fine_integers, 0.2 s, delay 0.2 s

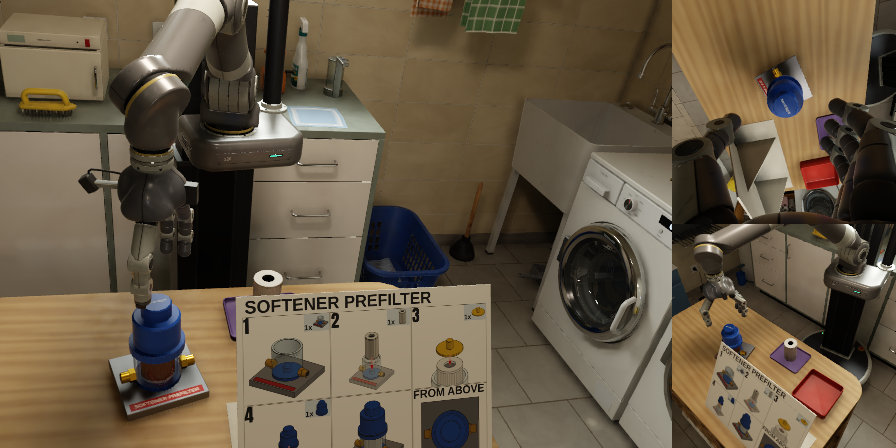R 675 -298 254, 0 0 -100, -90 43 0, 116, tips 0 -72 176, 30 67 178, 0 67 178, -30 67 178. Camera 1481 -435 814, -76 42 -49, 42 90 13
67546,-29841,25371,16814,-26534,-86,11556,0,-7153,17648,3034,6710,17834,0,6733,17834,-3034,6734,17833

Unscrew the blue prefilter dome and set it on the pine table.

67374,-30037,22185,14321,-27957,43,11496,0,-7000,17557,3034,6810,17834,0,6833,17834,-3034,6834,17833
